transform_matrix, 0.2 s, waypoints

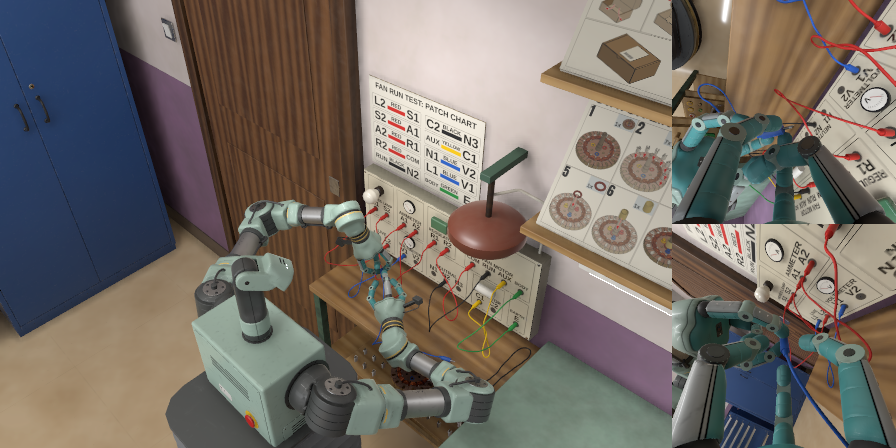R 523 102 194, 61 78 13, 8 10 -99, 39, tips 0 -28 147, 24 14 147, -24 13 147. L 548 140 207, 34 -17 -92, 62 78 9, 19, tips 0 -28 101, 12 -4 145, -11 -5 145. Base. Camera -454 -900 1551, 49 60 -63, 74 -67 -7
right matrix: 0.790 0.082 0.608 0.523 -0.613 0.105 0.783 0.102 0.001 -0.991 0.133 0.194; gripper: 0.039; thumb: 0.000 -0.028 0.147; index: 0.024 0.014 0.147; middle: -0.024 0.013 0.147
left matrix: -0.703 0.625 0.341 0.548 0.607 0.776 -0.171 0.140 -0.371 0.086 -0.924 0.207; gripper: 0.019; thumb: 0.000 -0.028 0.101; index: 0.012 -0.004 0.145; middle: -0.011 -0.005 0.145
base: 0.000 0.000 0.000

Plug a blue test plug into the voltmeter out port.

right matrix: 0.787 0.081 0.611 0.524 -0.617 0.110 0.779 0.104 -0.004 -0.991 0.137 0.193; gripper: 0.038; middle: -0.024 0.014 0.147
left matrix: -0.698 0.630 0.339 0.548 0.612 0.771 -0.173 0.140 -0.370 0.087 -0.925 0.207; gripper: 0.004; index: 0.007 -0.004 0.143; middle: -0.005 -0.005 0.143
